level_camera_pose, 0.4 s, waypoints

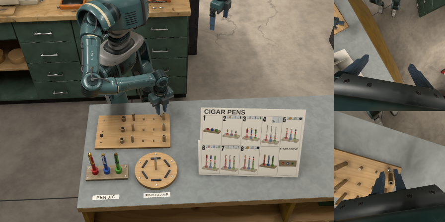R -46 1388 1277, 0 100 0, 86 0 51, 24. L 225 1066 1539, 0 100 0, 58 0 81, 110. Base. Camera 1441, -1 74 68, 100 1 0
R489847569500600500586500551024 L556766635500600500558500581110 B500500500

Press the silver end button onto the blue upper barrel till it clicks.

R488848569500600500586500551024
